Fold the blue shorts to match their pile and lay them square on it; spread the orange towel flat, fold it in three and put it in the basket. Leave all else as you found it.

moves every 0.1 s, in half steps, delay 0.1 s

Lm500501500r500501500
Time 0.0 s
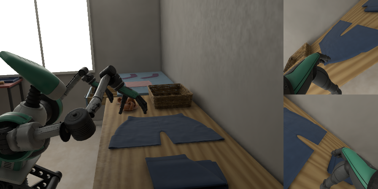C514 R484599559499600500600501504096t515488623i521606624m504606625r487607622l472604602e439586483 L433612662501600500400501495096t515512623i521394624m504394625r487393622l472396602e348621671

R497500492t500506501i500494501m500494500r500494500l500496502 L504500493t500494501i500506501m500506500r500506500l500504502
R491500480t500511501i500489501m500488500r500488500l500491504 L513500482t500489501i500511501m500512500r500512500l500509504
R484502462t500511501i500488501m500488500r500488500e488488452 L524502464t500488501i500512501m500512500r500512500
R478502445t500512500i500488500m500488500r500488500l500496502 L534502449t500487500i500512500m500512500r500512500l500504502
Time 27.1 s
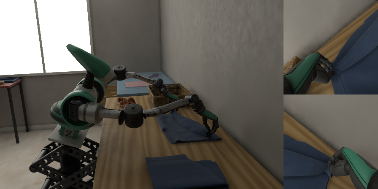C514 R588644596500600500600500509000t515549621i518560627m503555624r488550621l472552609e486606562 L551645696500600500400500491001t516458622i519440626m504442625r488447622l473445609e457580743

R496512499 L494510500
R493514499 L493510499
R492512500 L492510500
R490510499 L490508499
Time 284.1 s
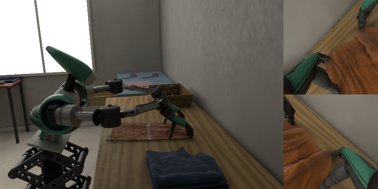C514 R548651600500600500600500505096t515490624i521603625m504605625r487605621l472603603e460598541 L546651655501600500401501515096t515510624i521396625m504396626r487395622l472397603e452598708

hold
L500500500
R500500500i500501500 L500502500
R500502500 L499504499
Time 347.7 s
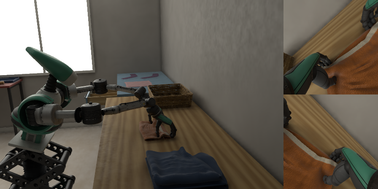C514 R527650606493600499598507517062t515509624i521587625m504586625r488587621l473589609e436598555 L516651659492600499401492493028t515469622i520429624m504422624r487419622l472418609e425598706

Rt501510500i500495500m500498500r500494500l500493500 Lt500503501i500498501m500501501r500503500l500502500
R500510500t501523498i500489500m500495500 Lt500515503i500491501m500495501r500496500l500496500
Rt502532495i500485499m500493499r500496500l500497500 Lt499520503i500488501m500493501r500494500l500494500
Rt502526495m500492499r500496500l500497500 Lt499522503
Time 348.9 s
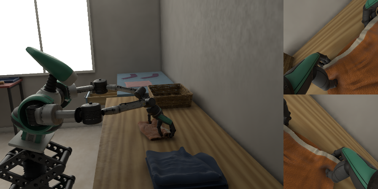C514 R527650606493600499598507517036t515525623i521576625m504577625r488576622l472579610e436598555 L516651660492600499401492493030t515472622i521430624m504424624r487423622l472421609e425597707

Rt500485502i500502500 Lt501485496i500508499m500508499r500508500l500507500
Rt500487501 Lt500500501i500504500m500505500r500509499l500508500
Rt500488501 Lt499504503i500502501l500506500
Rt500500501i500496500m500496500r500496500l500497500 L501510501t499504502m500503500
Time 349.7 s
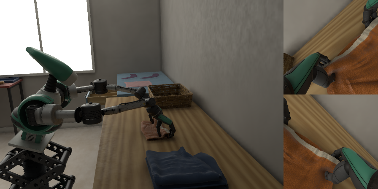C514 R527650606493600499598508517022t516533621i521568624m504572624r488573622l472575609e436598555 L517651660493600499400493493028t515470622i521427625m504426625r487427621l473425610e425598707

Rt501513497i500493499m500494500r500495500l500495500 Lt499515502i500498500r500498500
R503508500t500503500i500497500r500494500l500494500 Lt500515502
R503510500t499499501i500498500m500497500r500494500l500494500 L499512501t500514502
Rt499499501 Lt500502501i500504500m500504500r500504500l500503500
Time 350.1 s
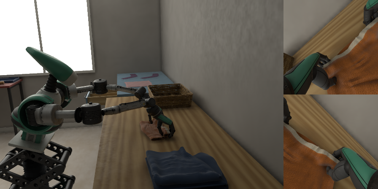C514 R527650606493600499598507517016t516537621i521567624m504569624r488566622l472568610e436598555 L517651660493600499401493493040t515480624i521425625m504425625r487425621l473423610e425597706

R500512500t499495502i500499500m500499500r500501500l500501500 L500510500t501491499m501502500r500505500l500505500
Rt499490503i500502501m500501501r500504500l500505500 Lt502477495i500510498m501504499
Rt499487503i500503501m500502501r500505500l500506500 Lt504465489i500516496m500507498r500503500l500503500
Rt499492502i500498500m500497500r500499500l501500500 Lt504469489i500515496m500508498r500503500l500503500
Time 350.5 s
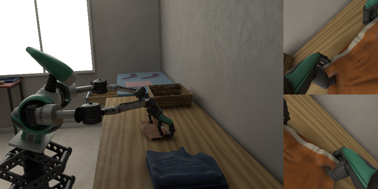C514 R527650606493600499598507517021t516533622i521569625m504570625r488569622l472571610e436598555 L516651660492600499401492493017t516464621i521435624m504430624r487430621l473428610e425598706

Rt500501500i500496499m501498499r500495500l500495500 Lt502479492i499512497m500508499r500504500l500504500
Rt501511498i500492498m501496499 L503508503i499513497m500507499r500504500l500504500
Rt502519494i499489497m500495498 L503510503m500507499r500505500l500504500
R501512499t502524491i499486496m500493498 Lt502480492i500515496m500509498r500505500l500504500
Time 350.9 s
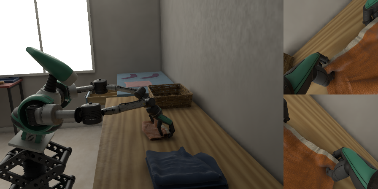C514 R527650606493600499598507517015t516536622i521565624m504567624r488564622l472567610e436598554 L516651659493600499400493493011t516461621i521436624m504434624r487434622l473433610e425598707

Rt502524489i499486495m500493497r500499500l500498500 Lt503479491r500505500l500504500
Rt503524489i500485495m500493498r500498500 L501512501t503478490i499516495m501508497
Rm500493498 Lt502477490m501509497r500504499l500502500
Rm501492498r500498500l501498500
Rt503524489i499484495r500498500 Li499517495l500501500
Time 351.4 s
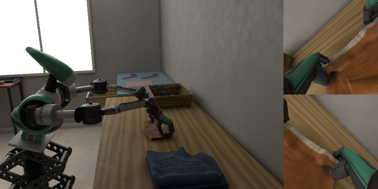C514 R527650606493600499598507517011t516539622i521564624m504565625r488562622l473564610e436598554 L516651659493600499400493493010t516461621i521436625m504436625r487437622l473438610e425598707

Lr501504499l500501500
Rt502525489m500492497r500498500l500499500 Lt503477489l500501500
Ri499483494 Lt503476489i500518494m500509497l500501500
Rm500491497l500499500
Rt503525488r500498499l500499500 Ll500501500
R503510500 L501510501m501509497r500504500
R503504500 L501504501
R503496500t503526488i499482494l500499500 L501496501t502475489
R503486500r500499500 L501484501m501509496l500501500
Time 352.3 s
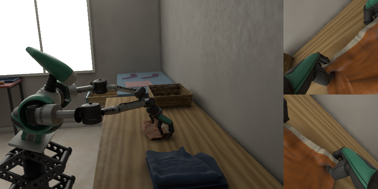C514 R527650606493600499598507517010t516539622i521564625m504564625r488560622l473562610e436598554 L516651660493600499400493493009t517461622i521437625m504437625r487439623l473440609e425597707

R501474499 L501474501i499519493m501510496
R500464500m501491497r500498500 L500466500t502475488r500504499
R497462500500502497500 L499462499500500497500m500510496l500501500
R497464500500504497500i500481494l500499500 L499460499500502497500t502474488
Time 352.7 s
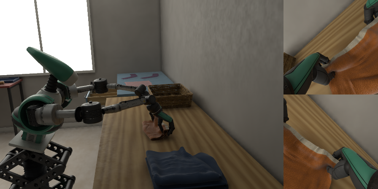C514 R527646606493600499598507517010t516540622i520564625m504564625r487560622l473561610e436597554 L517647660492600500401492493009t517461622i522436625m504437625r487440623l473440609e425596707

R497464497m500490496 L500462500
R496462499501502499500t502526487 L501462501501502499500r501503499
R494462500501504499500t502527487r500498500 L500462500500502497500
R494462500500504497500 L500462500500502497500
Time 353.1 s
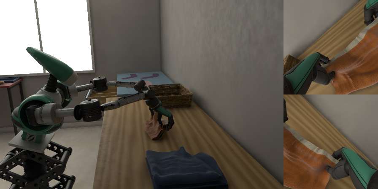C514 R526637606495600499599505515010t517539622i522564626m504564625r487560622l472560610e435593553 L517638660494600500400494495009t517460622i522436625m504437625r487440623l473441609e425592707

R494464500 L500464500e497480497
R493468499499502499500i499481493m501490496r500498499l500499500 L503466500501502499500
R494472500e496480499 L503470500
R494480500500502500500 L500478500
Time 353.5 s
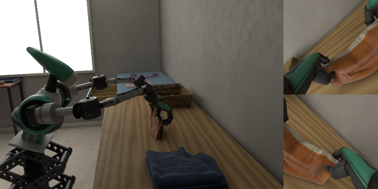C514 R525630606496600499599504513009t517539623i522564626m504564625r487559622l472559610e435589552 L517630660495600500400495496009t518460622i522436625m504437625r487440623l473441609e424589706

R497486500500502500500 L500484500499502499500
hold
hold
hold
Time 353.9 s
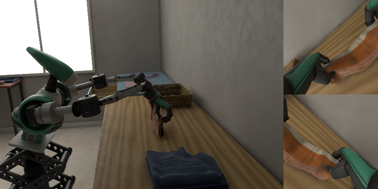C514 R525627606496600499599504512009t517539623i522564626m504564625r487559622l472559610e435588552 L518628660496600500400496497009t518460622i522436625m504437625r487440623l473441609e424588706

hold
hold
hold
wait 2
R497488500 L499488501
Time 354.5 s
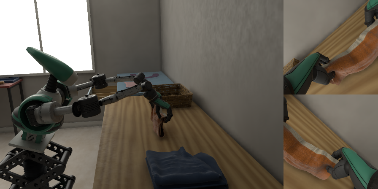C514 R525627606496600499599504512009t517539623i522564626m504564625r487559622l472559610e435588552 L518628660496600500400496497009t518460622i522436625m504437625r487440623l473441609e424588706

R497476500501500499500 L499476501501500499500
R496460499 L500460500500500497500
R496450499500502497500 L499450499500500497500
R496440499499502496500 L499440499500502494500
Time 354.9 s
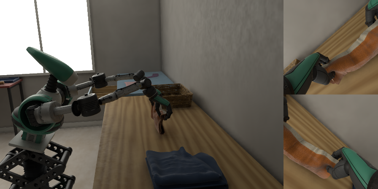C514 R524622606497600500599503512009t517539623i522564626m504564625r487559622l472559610e434587552 L518622660497600500400497497009t518460622i522436625m504437625r487440623l473441609e424587706

R494438500501502496500 L500436500
R494434500501500496500 L500434500501502496500i498520493
R496434499501500496500 L500432497501502496500e497468483
R496432499 L500434500501502496500m501510496e496470484
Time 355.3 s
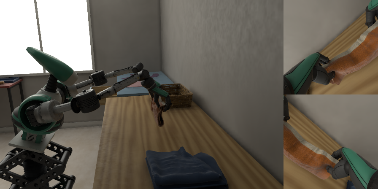C514 R524607606501600500599499511009t517540623i522564626m504564625r487559622l472559610e433581553 L518608660500600501400500498009t518460622i522436626m504437625r487440623l473441609e423581703

R494434500500502497500 L499432501499502496500e494468486
R494438500500502497500 L500438500499502496500
R494446500500500497500 L500444500l500501500
R497458500500500497500 L499458499500502497500
